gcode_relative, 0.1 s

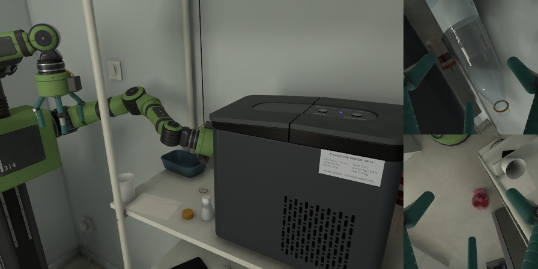R 414 2 270, 0 0 -100, 0 100 0, 102. L 768 361 141, 84 49 -25, -51 86 0, 102. Camera 1162 -434 530, -53 77 -35, 83 56 -4

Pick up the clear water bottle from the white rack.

T1 G91 G1 X0.0 Y0.0 Z0.0 A0.0 B0.0 C0.0 S102.0
T2 G91 G1 X0.0 Y0.1 Z0.0
